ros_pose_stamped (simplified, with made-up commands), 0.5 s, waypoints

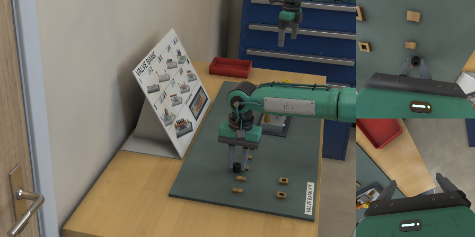R 704 -51 151, 0 0 -100, 0 -100 0, 110. L 491 718 34, 0 0 -100, 95 30 0, 24. Base. Camera -92 1880 837, 50 -74 -46, -82 -57 2
right_pose: {position: {x: 0.7036, y: -0.0508, z: 0.1513}, orientation: {x: 1.000, y: 0.000, z: -0.001, w: 0.001}}
right_gripper: {position: 0.1100}
left_pose: {position: {x: 0.4905, y: 0.7185, z: 0.0344}, orientation: {x: 0.592, y: 0.806, z: -0.001, w: 0.001}}
left_gripper: {position: 0.0239}
base: {forward: 0.0000, left: 0.0000, turn_left: 0.000}

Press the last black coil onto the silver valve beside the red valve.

right_pose: {position: {x: 0.7037, y: -0.0508, z: 0.1512}, orientation: {x: 1.000, y: 0.000, z: -0.001, w: 0.001}}
left_pose: {position: {x: 0.4911, y: 0.7187, z: 0.0443}, orientation: {x: 0.592, y: 0.806, z: 0.000, w: 0.002}}
left_gripper: {position: 0.0004}
